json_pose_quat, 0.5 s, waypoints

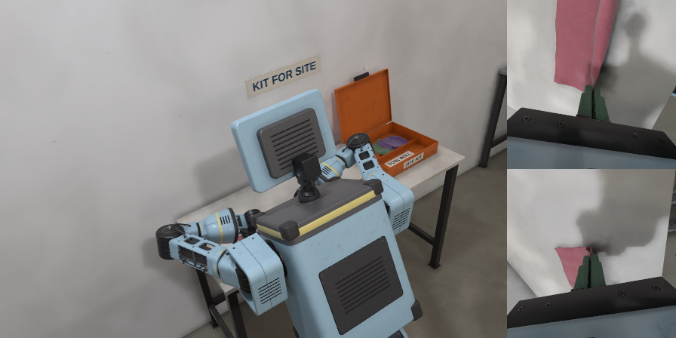R 407 -117 41, 37 4 -93, -93 2 -37, 2. L 412 93 41, 39 -6 -92, -92 4 -39, 3. Base. Camera -680 534 1213, 75 -34 -56, -49 -86 -13
{"right": {"position": [0.407, -0.117, 0.041], "rotation": [0.151, -0.691, 0.697, -0.118], "gripper": 0.002}, "left": {"position": [0.412, 0.093, 0.041], "rotation": [0.123, -0.675, 0.710, -0.160], "gripper": 0.003}, "base": [0.000, 0.000, 0.000]}

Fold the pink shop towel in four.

{"right": {"position": [0.389, -0.116, 0.023], "rotation": [0.158, -0.690, 0.695, -0.126], "gripper": 0.000}, "left": {"position": [0.394, 0.094, 0.024], "rotation": [0.128, -0.674, 0.709, -0.164], "gripper": 0.006}}
